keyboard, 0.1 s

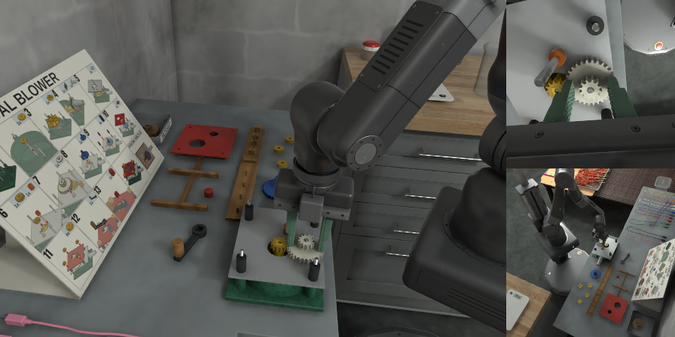R 102 438 450, 0 100 0, 98 -1 -22, 40. Base. Camera 514, 2 55 83, 100 -3 0

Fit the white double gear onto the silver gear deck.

> r7
